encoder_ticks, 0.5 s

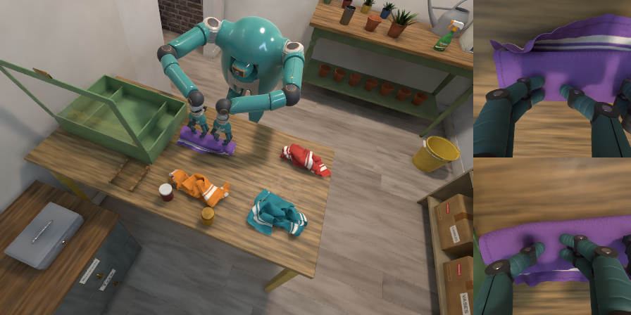R joints 104 44 -80 82 91 -82 -30, 554 -80 38, -1 1 -100, -1 100 1, 19, tips 0 -19 145, 12 18 146, -12 18 146. L joints 107 40 -83 81 -88 80 -25, 548 47 39, 0 0 -100, 2 -100 0, 20, tips 0 19 145, 12 -18 146, -12 -18 146. Torso joints 417. Base. Camera 1294 332 1021, -56 -14 -81, -37 92 9
3234,2545,1137,2979,3087,1118,1707,19,0,-19,145,12,18,146,-12,18,146,3264,2500,1109,2970,1046,2963,1766,20,0,19,145,12,-18,146,-12,-18,146,417,0,0,2048

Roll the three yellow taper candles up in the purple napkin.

3238,2506,1142,2876,3089,1110,1643,21,0,-19,145,12,19,146,-12,18,147,3267,2465,1113,2870,1053,2968,1700,21,0,19,145,12,-18,147,-12,-18,147,416,0,0,2048
